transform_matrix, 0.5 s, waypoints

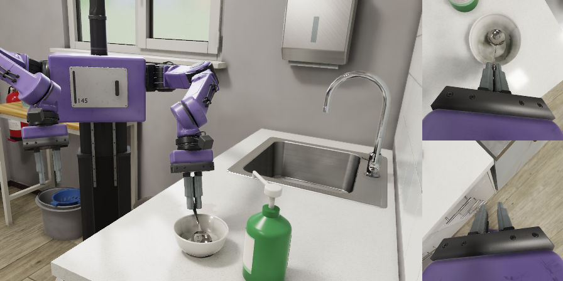R 638 -94 1018, 44 12 -89, 23 -97 -1, 23. L 748 224 983, 42 1 -91, -1 -100 -1, 8. Camera 1435 57 1348, -92 27 -29, 26 96 5
right matrix: 0.866 0.228 0.444 0.638 0.196 -0.974 0.116 -0.094 0.459 -0.013 -0.888 1.018; gripper: 0.023
left matrix: 0.907 -0.007 0.420 0.748 -0.011 -1.000 0.006 0.224 0.420 -0.011 -0.907 0.983; gripper: 0.008

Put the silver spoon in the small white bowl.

right matrix: 0.866 0.228 0.444 0.638 0.197 -0.974 0.116 -0.093 0.459 -0.013 -0.888 1.019
left matrix: 0.902 -0.007 0.431 0.748 -0.007 -1.000 0.000 0.224 0.431 -0.003 -0.903 0.979; gripper: 0.000
